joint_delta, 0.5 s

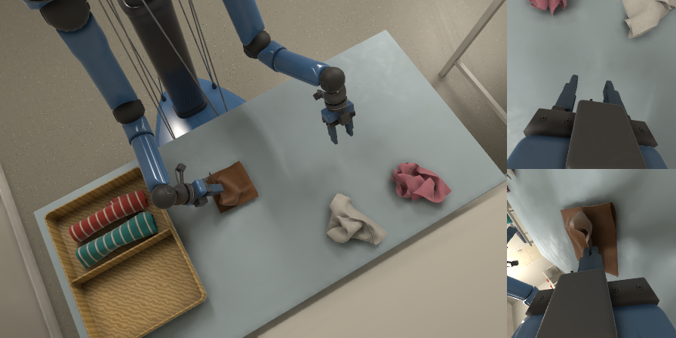R joints 4 15 82 44 -95 5, 540 -91 37, 5 70 -72, -5 -72 -70, 3. L joints 19 15 100 10 -86 -18, 601 357 101, 50 0 -86, -1 -100 0, 50. Torso joints 674. Base. Camera 932 -107 1318, -29 12 -95, 49 87 -4

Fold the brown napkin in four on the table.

R517502463522512465497 B500500500
